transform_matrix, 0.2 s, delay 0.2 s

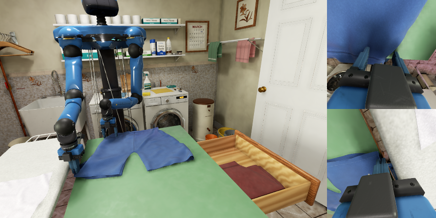R 660 -214 192, 0 0 -100, -27 -96 0, 3. L 325 -50 176, 0 0 -100, -17 -98 0, 68. Base. Camera 1413 -6 697, -90 29 -32, 32 95 -4
right matrix: 0.963 -0.271 0.000 0.660 -0.271 -0.963 0.002 -0.214 -0.001 -0.002 -1.000 0.192; gripper: 0.003
left matrix: 0.985 -0.173 -0.002 0.325 -0.173 -0.985 0.002 -0.050 -0.003 -0.001 -1.000 0.176; gripper: 0.068
base: 0.000 0.000 0.000

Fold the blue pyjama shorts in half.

right matrix: 0.963 -0.270 0.000 0.660 -0.270 -0.963 0.001 -0.214 0.000 -0.002 -1.000 0.192; gripper: 0.001
left matrix: 0.985 -0.173 -0.003 0.325 -0.173 -0.985 0.002 -0.050 -0.003 -0.001 -1.000 0.173
